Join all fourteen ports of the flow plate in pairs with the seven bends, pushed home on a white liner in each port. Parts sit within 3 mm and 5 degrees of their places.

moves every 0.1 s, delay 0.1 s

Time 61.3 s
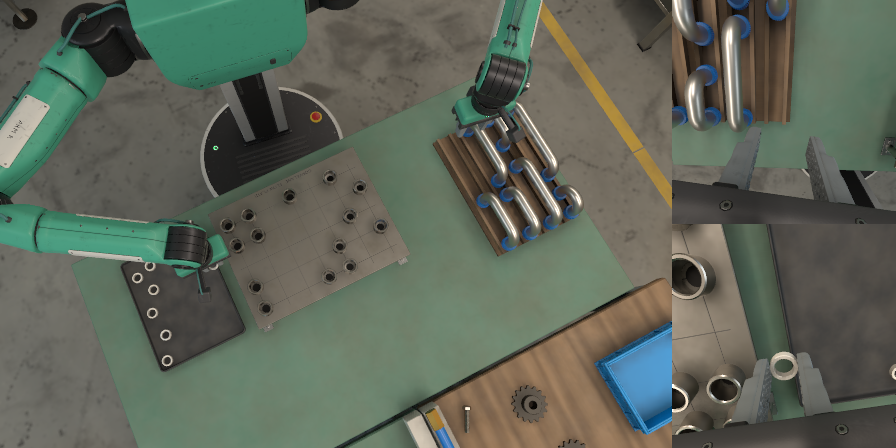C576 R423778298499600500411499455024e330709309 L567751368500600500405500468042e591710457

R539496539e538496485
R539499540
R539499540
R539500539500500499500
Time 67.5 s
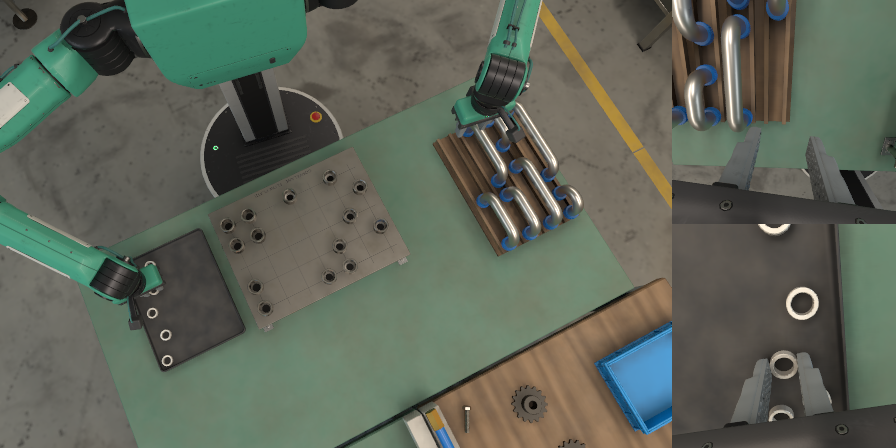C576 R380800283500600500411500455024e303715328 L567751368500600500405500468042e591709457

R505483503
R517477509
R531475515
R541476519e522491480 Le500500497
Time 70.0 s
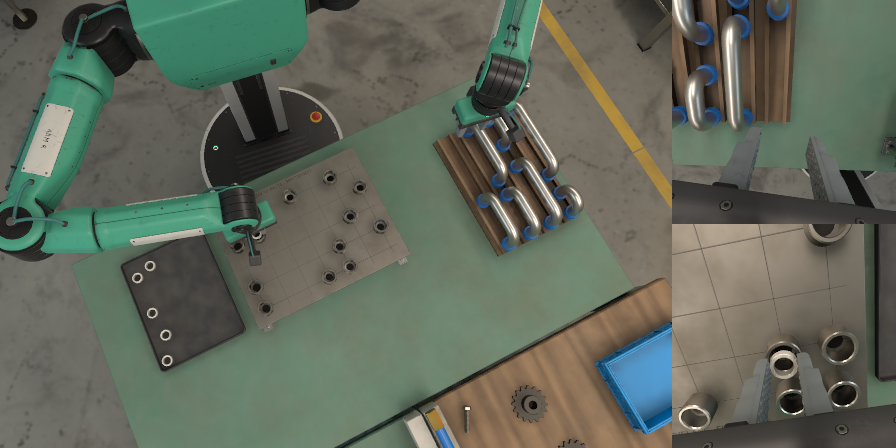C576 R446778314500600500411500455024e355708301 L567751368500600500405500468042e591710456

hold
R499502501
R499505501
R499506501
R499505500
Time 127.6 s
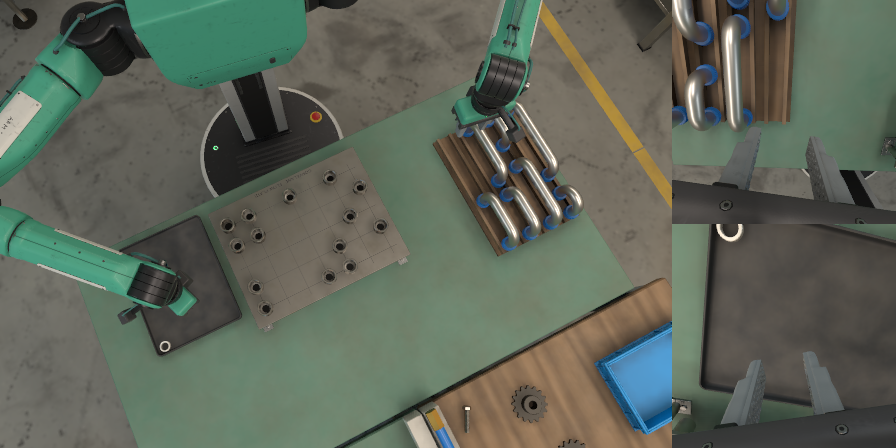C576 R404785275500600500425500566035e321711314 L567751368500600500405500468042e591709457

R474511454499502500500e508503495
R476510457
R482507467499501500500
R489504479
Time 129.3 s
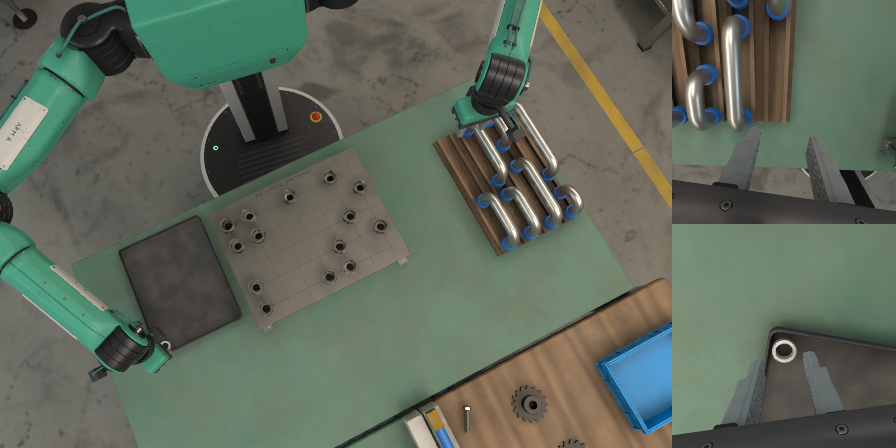C576 R390794249500600500427500569035e325715312 L567751368500600500405500468042e591709457

R499511501
R499509501
R500507501
R499504501
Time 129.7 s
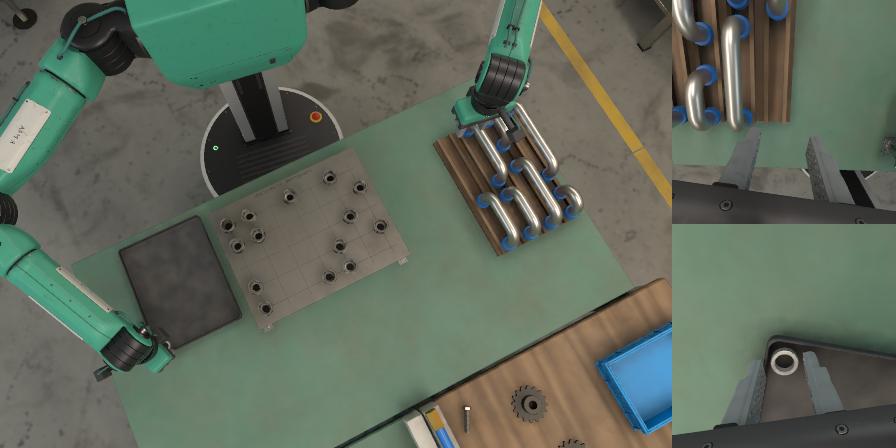C576 R390799249500600500427500569035e325717311 L567751368500600500405500468042e591709457

R499505501
R499505501501500500484
hold
hold
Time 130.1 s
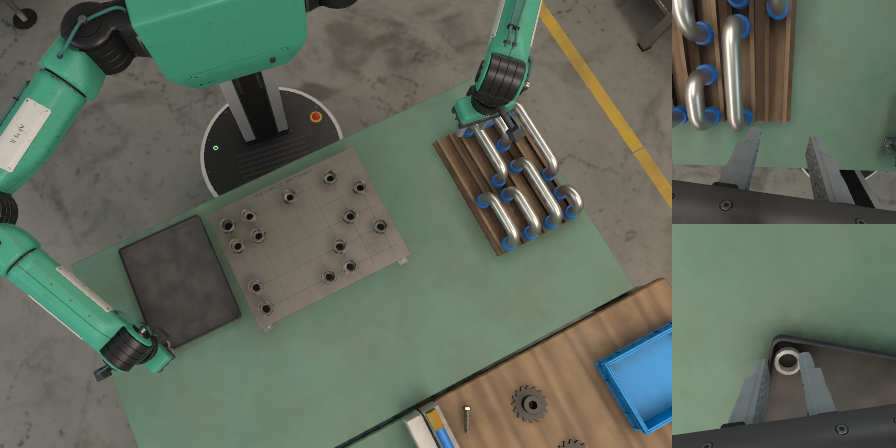C576 R391799249501600500427501569020e325718311 L567751368500600500405500468042e591709457

R498505502500500501500
R498500503
R499493504
R503484510
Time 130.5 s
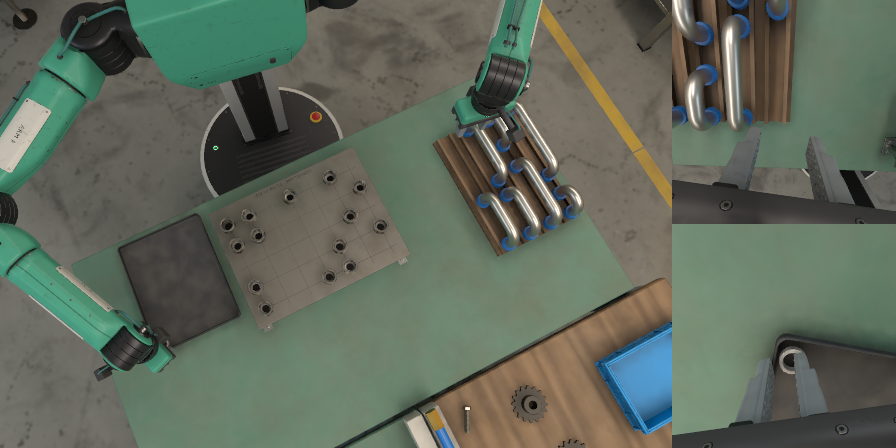C576 R390799249500600500427500569019e325717311 L567751368500600500405500468042e591709457

R510476521
R516476532
R521481541e495489502
R523485545
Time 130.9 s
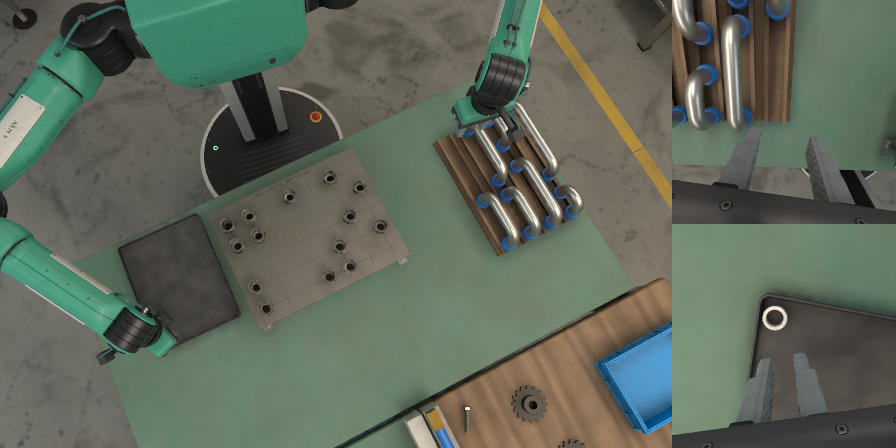C576 R396790260500600499427500569019e322714313 L567751368500600500405500468042e591709457

R524486547
R524486547
R524486547
R524486547
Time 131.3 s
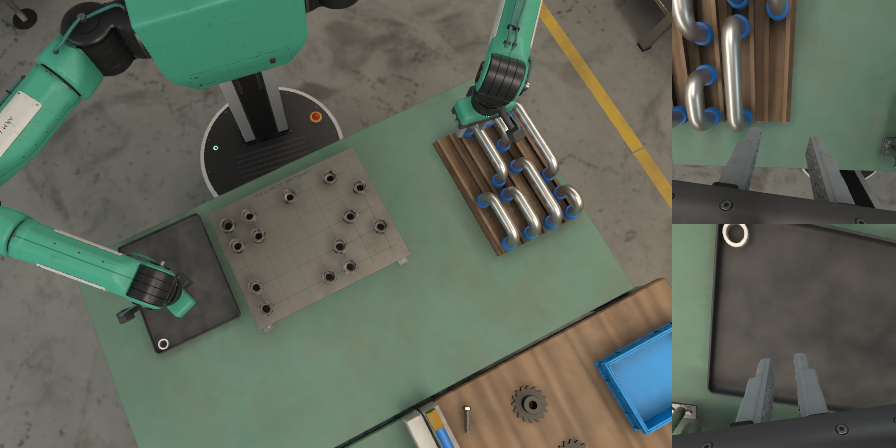C576 R406784280500600499427500569019e321711314 L567751368500600500405500468042e591709457

R524485547e510492494
R524486547e515491492
R524487547
R524490547
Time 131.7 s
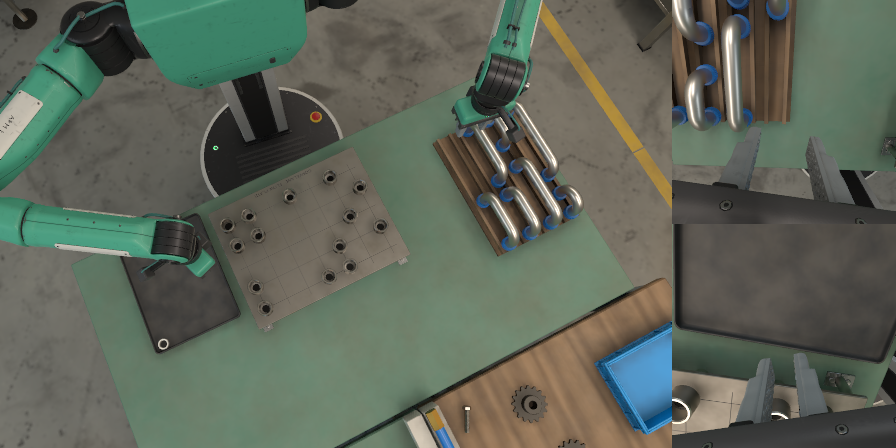C576 R417778300500600500427500569019e325707312 L567751368500600500405500468042e591709457

R523494546
R519501539
R513505526
R507506514
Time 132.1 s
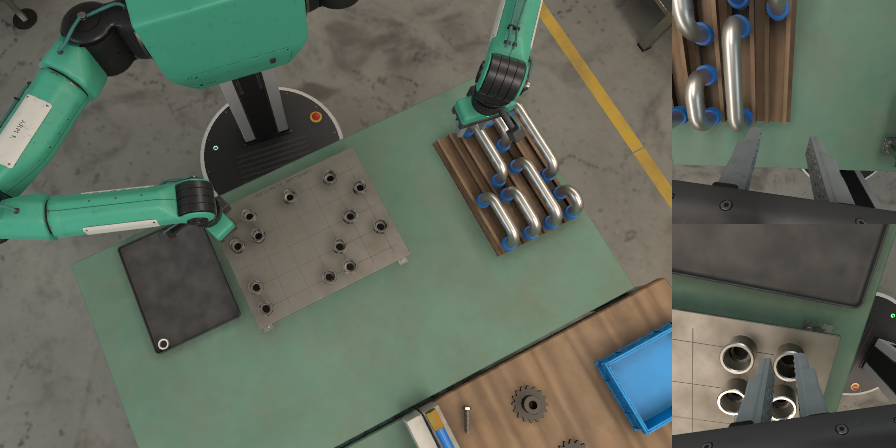C576 R426777318500600500427500569019e334707307 L567751368500600500405500468042e591709457

hold
hold
hold
hold
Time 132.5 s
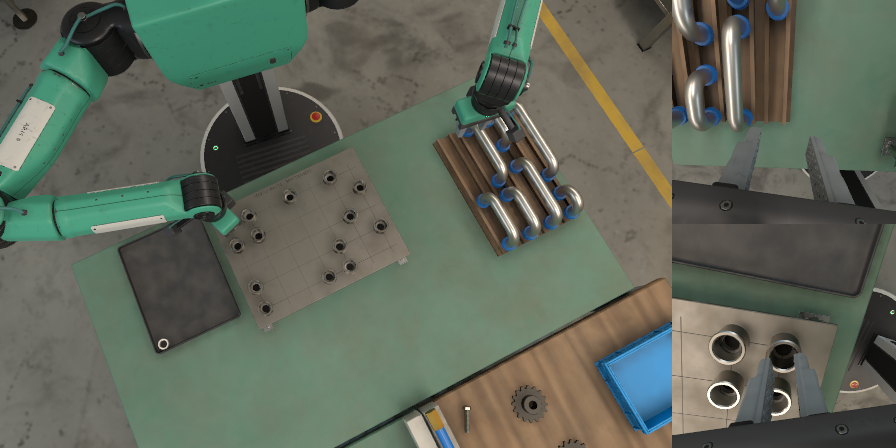C576 R427778320500600500427500569019e337708306 L567751368500600500405500468042e591709457

hold
hold
R498500501
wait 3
R495499493500500500516
R489499484
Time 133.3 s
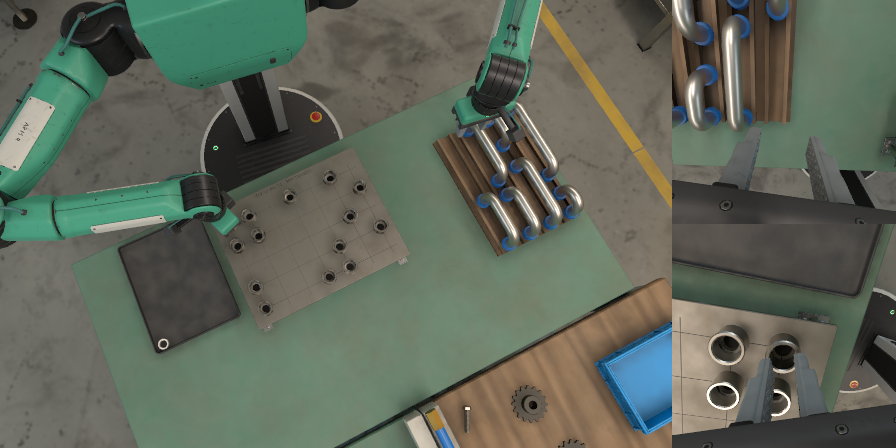C576 R427778320500600500427500568019e336708306 L567751368500600500405500468042e591709457

R482499471
R476501460e477498511
R473505454e479499511
R472508454
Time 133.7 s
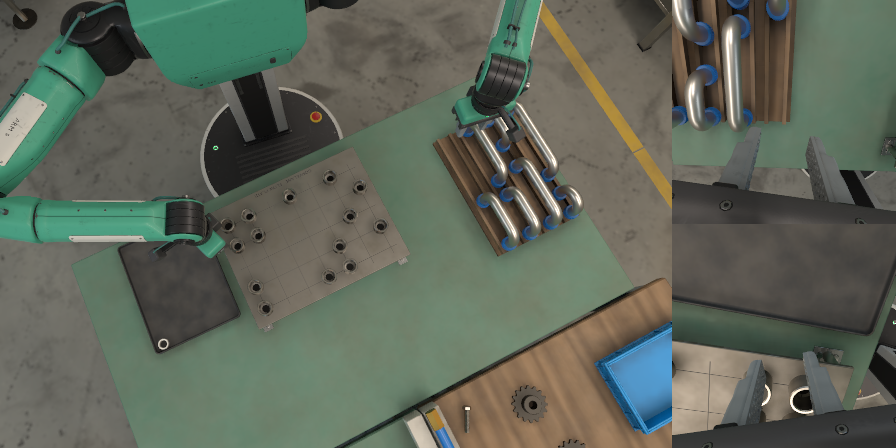C576 R419778305500600501427500569035e329708310 L567751368500600500405500468042e591709457

R472511454
R473511454
R473511454
R473511453
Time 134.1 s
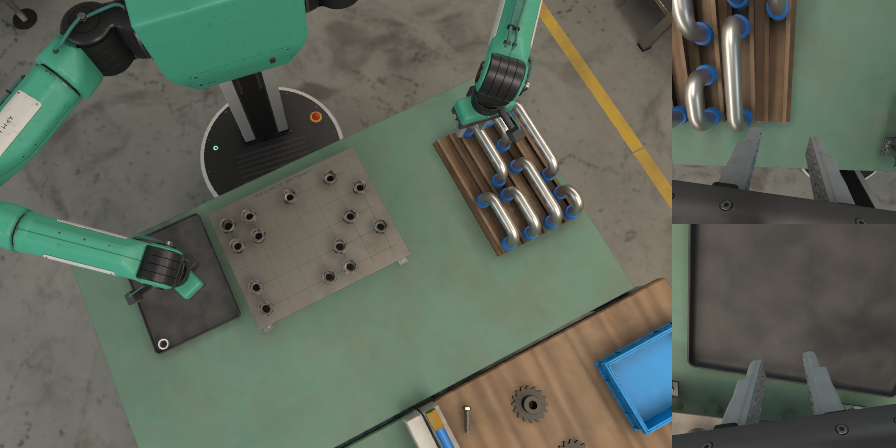C576 R408783284500600501427500568035e321710313 L567751368500600500405500468042e591709457

R473511453
R473511454e502504498
R474511455e506503496
R476510458
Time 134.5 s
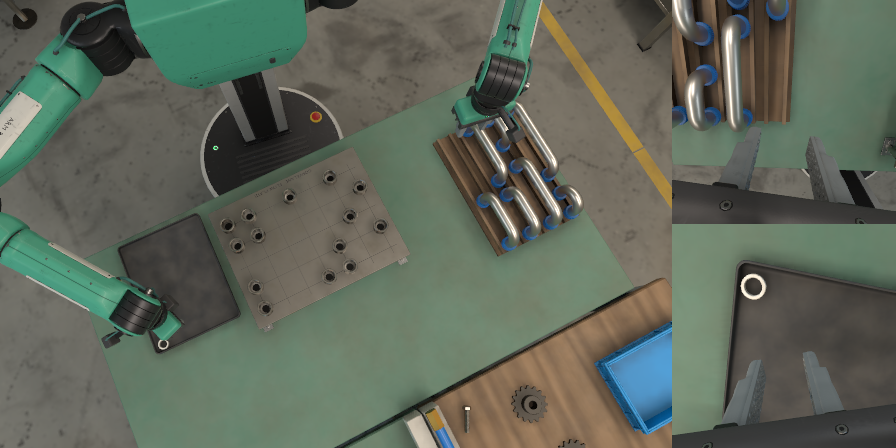C576 R396789263500600501427500569035e320712314 L567751368500600500405500468042e591709457

R481507468
R488504480
R495502491
hold
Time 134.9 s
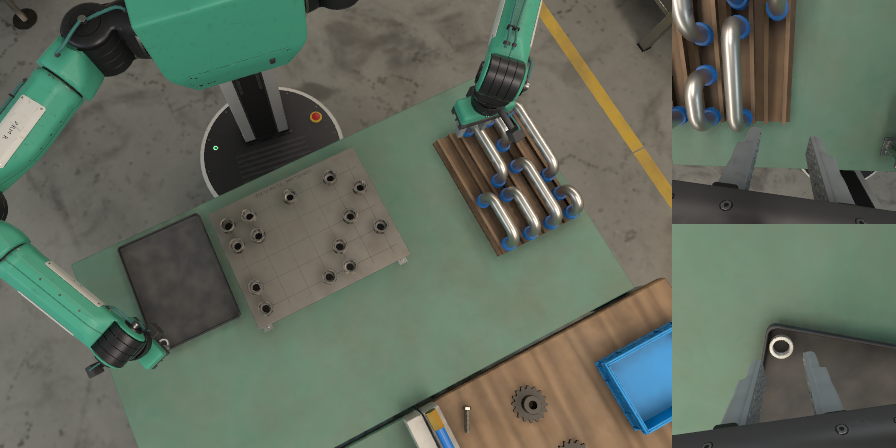C576 R389792251500600500427500569035e323714313 L567751368500600500405500468042e591709457

hold
hold
hold
hold
R499507500
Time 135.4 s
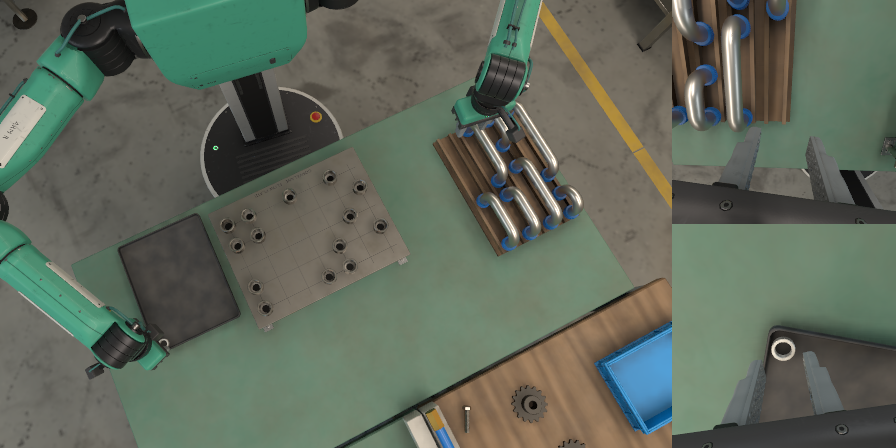C576 R389792251500600500427500569035e323714313 L567751368500600500405500468042e591709457

R499515500
R499515500
R499511501
R499509501
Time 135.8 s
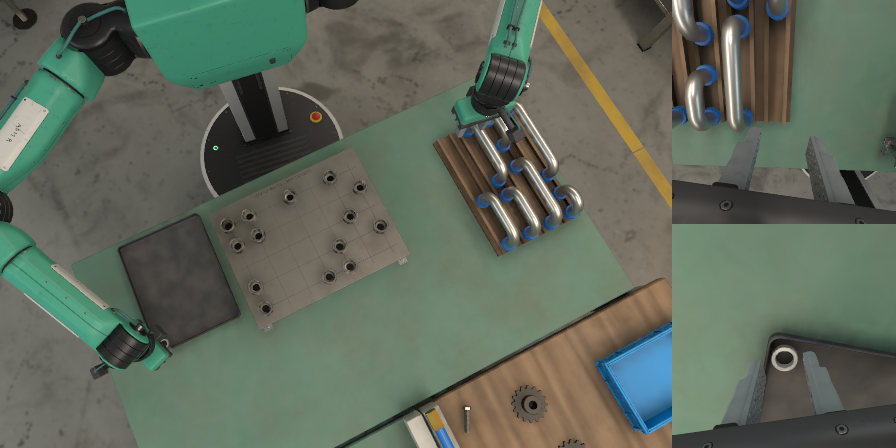C576 R389797250500600500427500569035e324716312 L567751368500600500405500468042e591709457

R499507501
R499505501
hold
R499505501501500500484
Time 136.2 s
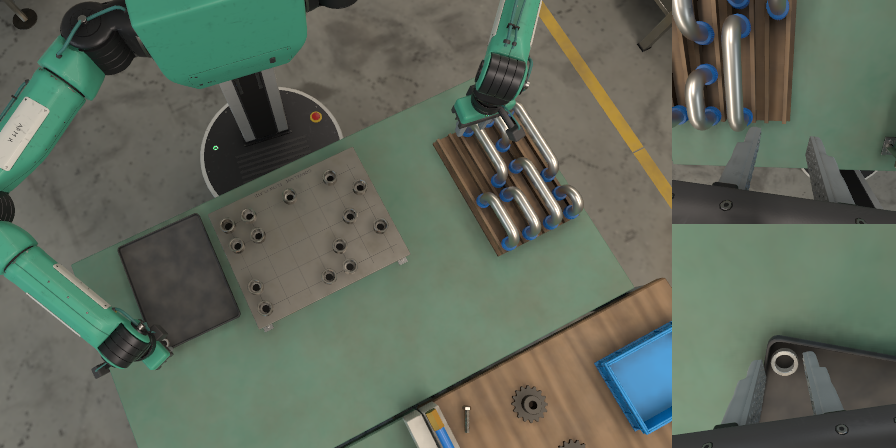C576 R389799250500600499427501569035e324717312 L567751368500600500405500468042e591709457

hold
hold
hold
R498501503
R498493504
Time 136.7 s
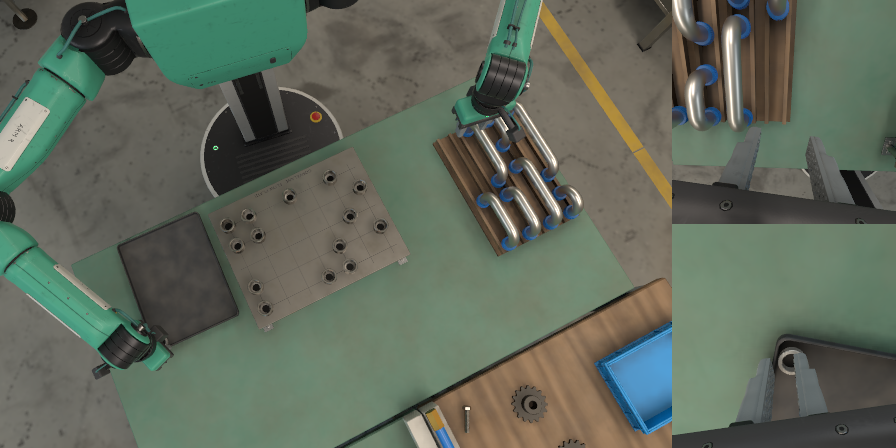C576 R389799250501600500427501568019e324717312 L567751368500600500405500468042e591709457

R503484510
R510476520
R517476532
R522481541e496489502
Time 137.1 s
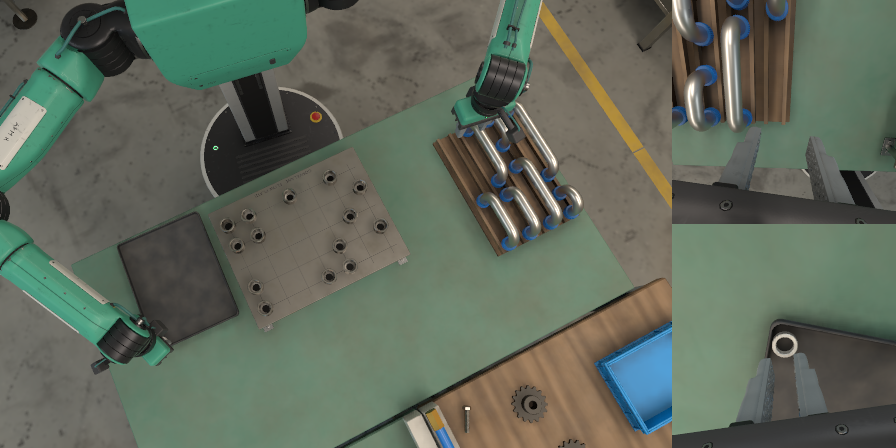C576 R391793254500600500427500569019e322715313 L567751368500600500405500468042e591709457

R524485544
R524486545
R525486546
R526485547500500500500
